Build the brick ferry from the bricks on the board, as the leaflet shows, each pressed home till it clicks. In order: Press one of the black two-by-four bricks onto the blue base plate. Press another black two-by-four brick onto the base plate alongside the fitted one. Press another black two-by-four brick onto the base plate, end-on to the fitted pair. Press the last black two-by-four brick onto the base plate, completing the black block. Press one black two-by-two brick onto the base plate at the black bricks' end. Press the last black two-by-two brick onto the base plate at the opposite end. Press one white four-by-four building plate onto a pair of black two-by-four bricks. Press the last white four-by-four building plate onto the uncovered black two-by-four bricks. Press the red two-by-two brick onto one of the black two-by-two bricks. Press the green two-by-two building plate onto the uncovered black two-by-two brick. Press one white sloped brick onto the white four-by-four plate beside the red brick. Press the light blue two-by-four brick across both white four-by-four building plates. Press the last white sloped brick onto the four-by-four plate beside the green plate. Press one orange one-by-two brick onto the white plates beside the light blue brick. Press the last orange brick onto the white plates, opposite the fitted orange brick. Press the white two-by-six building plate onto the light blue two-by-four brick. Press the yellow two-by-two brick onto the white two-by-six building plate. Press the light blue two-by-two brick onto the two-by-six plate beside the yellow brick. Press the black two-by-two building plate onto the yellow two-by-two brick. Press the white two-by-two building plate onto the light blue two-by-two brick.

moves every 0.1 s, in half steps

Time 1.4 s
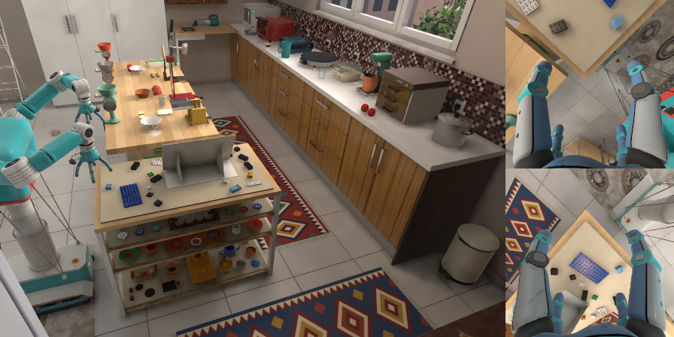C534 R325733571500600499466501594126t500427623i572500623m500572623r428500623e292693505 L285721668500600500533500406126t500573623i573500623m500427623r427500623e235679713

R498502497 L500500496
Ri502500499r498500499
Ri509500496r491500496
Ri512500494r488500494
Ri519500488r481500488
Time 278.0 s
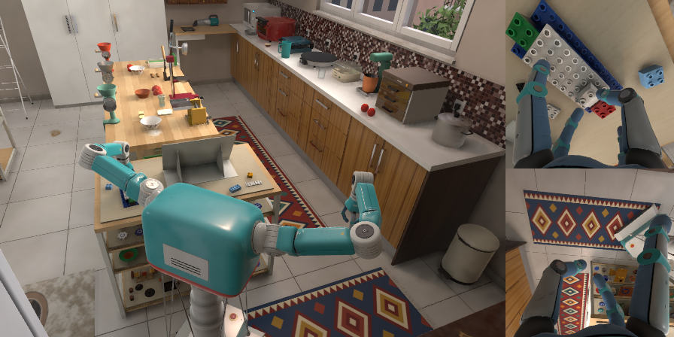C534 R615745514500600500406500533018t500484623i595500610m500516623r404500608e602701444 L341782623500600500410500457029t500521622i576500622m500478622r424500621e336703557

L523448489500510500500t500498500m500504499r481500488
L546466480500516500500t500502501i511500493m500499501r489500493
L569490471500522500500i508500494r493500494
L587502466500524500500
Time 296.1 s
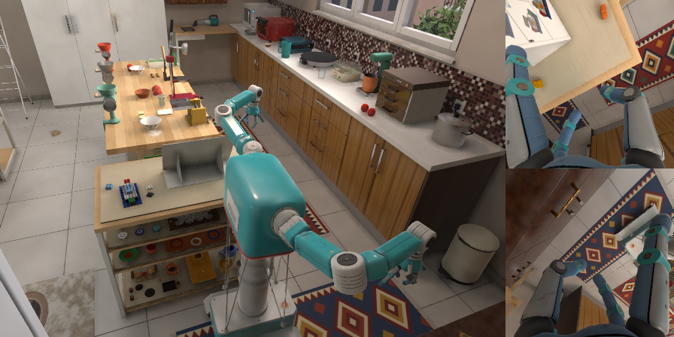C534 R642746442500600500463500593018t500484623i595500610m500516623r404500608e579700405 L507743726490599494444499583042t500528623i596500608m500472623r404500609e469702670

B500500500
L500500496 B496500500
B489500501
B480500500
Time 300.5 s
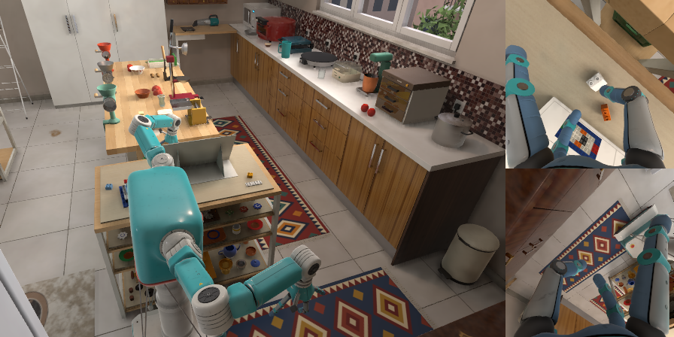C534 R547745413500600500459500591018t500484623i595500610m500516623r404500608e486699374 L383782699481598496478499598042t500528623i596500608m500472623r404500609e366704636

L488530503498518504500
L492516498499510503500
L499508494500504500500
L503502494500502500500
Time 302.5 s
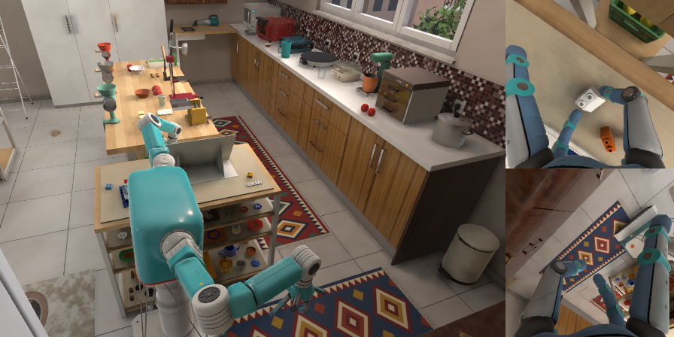C534 R547745413500600500459500591018t500484623i595500610m500516623r404500608e486699374 L381795702479598497486500599039t500526623i596500608m500474623r404500609e376704641

Lt500494498i499500501m500509497r501500501
Lt500498500i501500500m500502500r500500499
Lt500495498i500500501m500507497r501500500
Lt500485494i497500503m500519492r503500503
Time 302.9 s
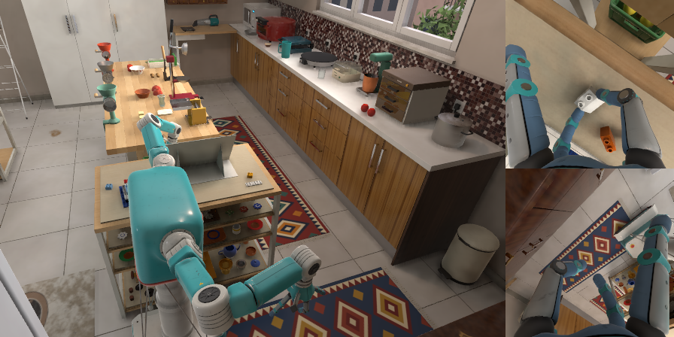C534 R547745413500600500459500591018t500484623i595500610m500516623r404500608e486699374 L381795702479598497486500599028t500520623i597500608m500479622r405500609e376704641

Lt500477488i495500504m500530482r503500503
Lt500477486i493500506m500532479r505500504
Li494500505r505500504
Li495500503r505500504
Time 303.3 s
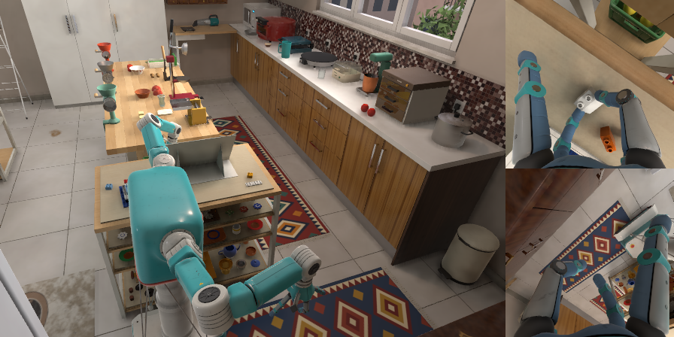C534 R547745413500600500459500591018t500484623i595500610m500516623r404500608e486699374 L381795702479598497486500599025t500518622i589500615m500480622r410500613e376704641

Lt500478487i496500503r506500504
hold
Li496500502r506500504
Li499500501r506500503
L504490491
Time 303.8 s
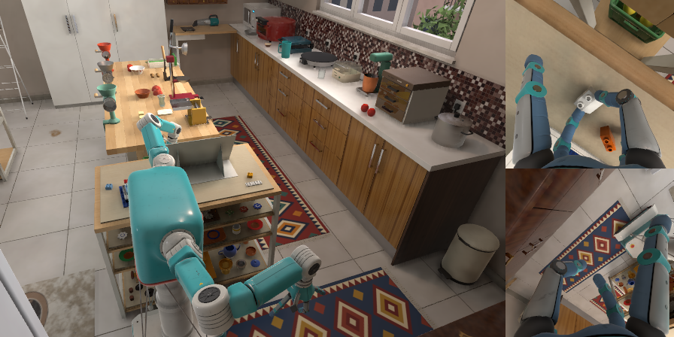C534 R547745413500600500459500591018t500484623i595500610m500516623r404500608e486699374 L381795702479598497486500599025t500518622i583500618m500480622r415500617e376704641

L502482492i498500501r506500503
L502466492500508500500i499500501r506500503e505492501
L504450491500516500500
L501432490498526501500i499500500r504500502
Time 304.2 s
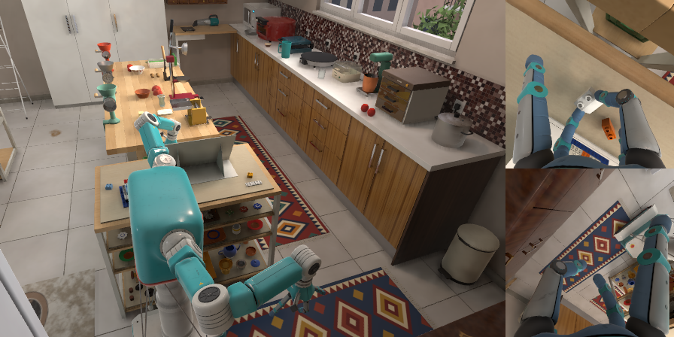C534 R547745413500600500459500591018t500484623i595500610m500516623r404500608e486699374 L380788701479598499492500600025t500518622i584500618m500480622r422500620e372701638

L504422495498532501500i500500499
L501438495498528501500
L503462494500518500500i497500502r501500501
L504482495500508500500i494500503
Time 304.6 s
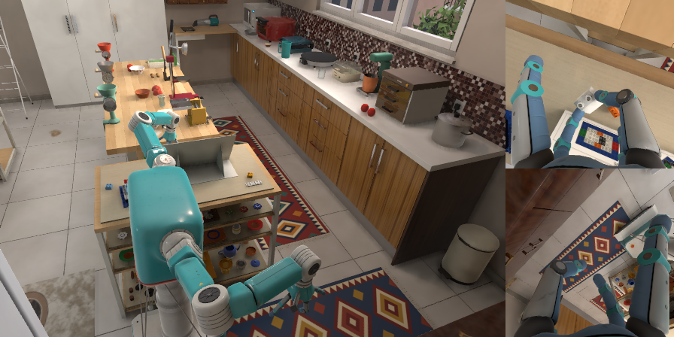C534 R547745413500600500459500591018t500484623i595500610m500516623r404500608e486699374 L381775701479598503512500599025t500518622i583500618m500480622r424500621e366699634

hold
Li497500501
Li497500501
hold
B494500503
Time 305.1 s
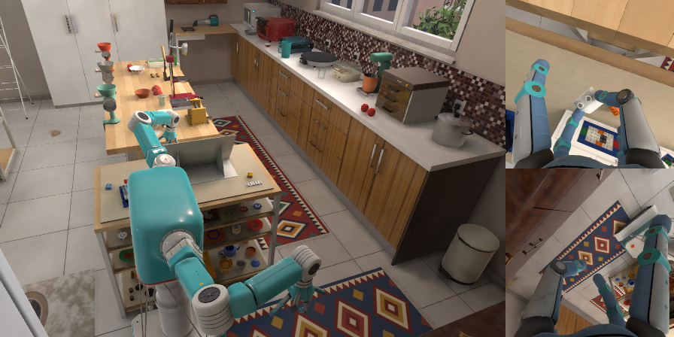C534 R547745413500600500459500591018t500484623i595500610m500516623r404500608e486699374 L380774701479598503513500599025t500518622i576500622m500480622r424500622e366699634

B482500510
B471499519
B460499526
R495502496500500500500 L496498493 B451500531
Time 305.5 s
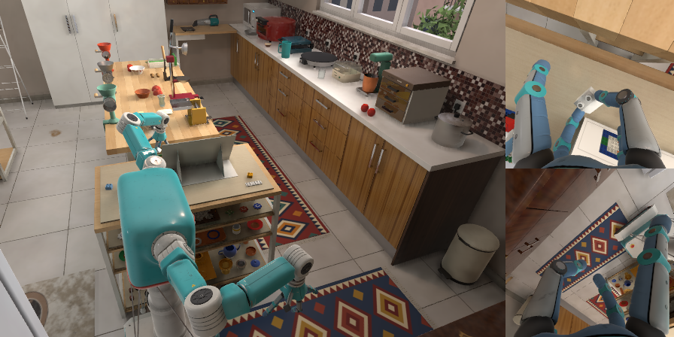C534 R540746413500600500455500589018t500484623i595500610m500516623r404500608e479699372 L362774695479598502509500600025t500518622i575500622m500480622r424500622e350699627

R499502498 B444500536
B438500543
B435500547
L496506509 B436498554
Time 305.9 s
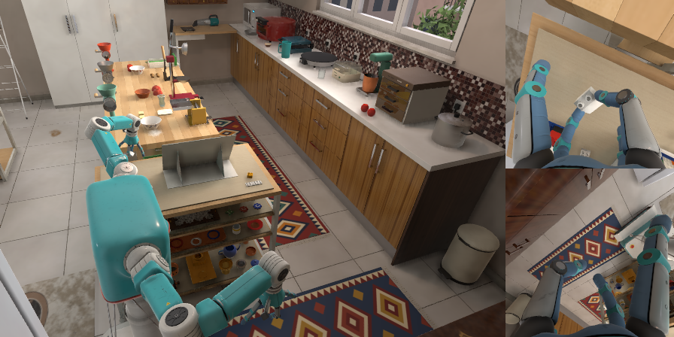C534 R522747409500600501448499586018t500484623i595500610m500516623r404500608e467701367 L322772677479598502500498600025t500518622i575500622m500480622r424500622e317699612

R505492529 B439496550
B444494537
B453493534
B463491525
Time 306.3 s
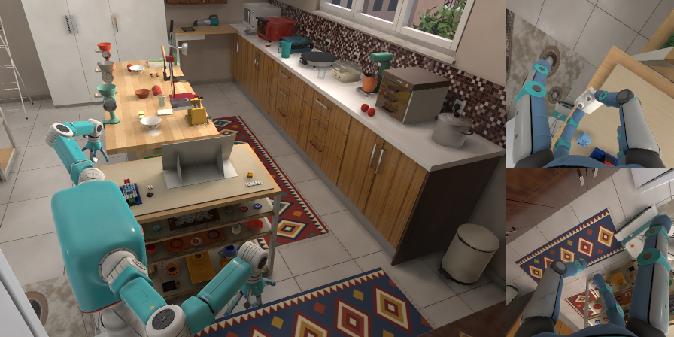C534 R509747416500600500438500579018t500484623i595500610m500516623r404500608e459702367 L279772658479598499489499599025t500518622i575500622m500480622r424500622e282699594

R491490517 B474490518
L488500495 B481492501
R486494464
hold
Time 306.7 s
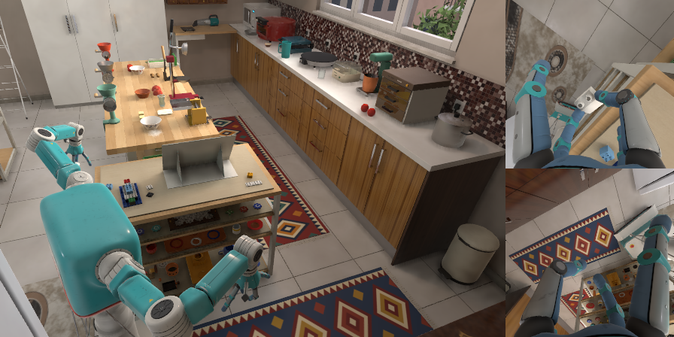C534 R506746421500600500434500575018t500484623i595500610m500516623r404500608e456697367 L262773649479598497483499599025t500518622i575500622m500480622r424500622e268699582

hold
hold
hold
hold
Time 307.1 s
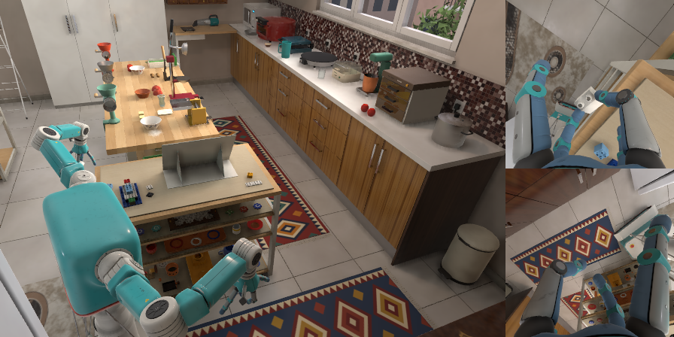C534 R505746419500600500436500577018t500484623i595500610m500516623r404500608e453696365 L267774652479598497485500599025t500518622i575500622m500480622r424500622e271699584

R495498499
hold
hold
hold
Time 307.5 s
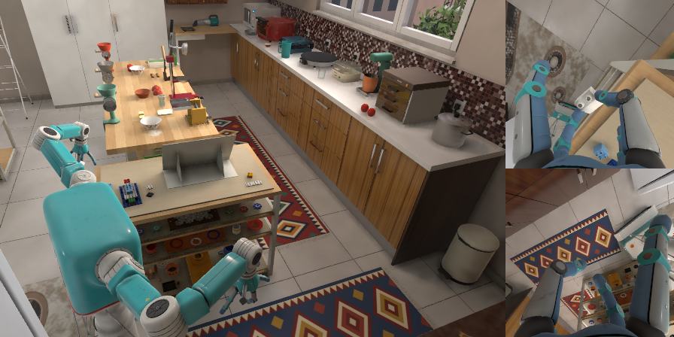C534 R505746419500600499436500577018t500484623i595500610m500516623r404500608e453696365 L267774653479598497485500599025t500518622i575500622m500480622r424500622e271699585

L508500493500508500500 B500500500
L520498486500516500500
L537498476500524500500
L553498464500530500500
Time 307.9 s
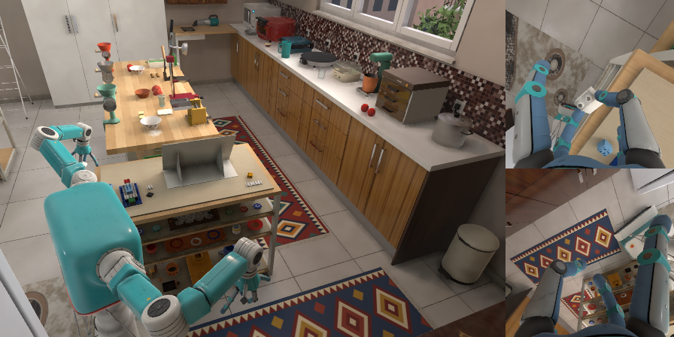C534 R505746420500600499436500577018t500484623i595500610m500516623r404500608e453696366 L272774650478598499496500600025t500518622i575500622m500480622r424500622e269698582

L569498455500532500500
L580498451500534500500
L582498450500534500500e496500493
L582498450500534500500e498504501
